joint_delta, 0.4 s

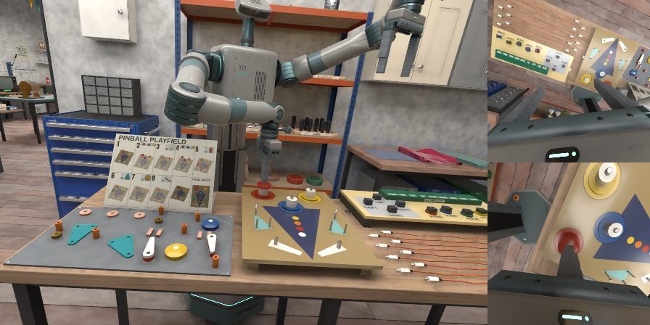R joints 72 27 -98 129 -113 88 24, 400 -68 108, 0 0 -100, 98 -18 0, 0. L joints 120 35 -98 83 -66 103 -131, 632 231 533, 0 0 -100, 0 -100 0, 128. Torso joints 833. Base. Camera 1130 -598 452, -82 48 -30, 48 87 7

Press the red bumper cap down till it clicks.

R488499492488485492493500 L499499500497500500498500 B500500500
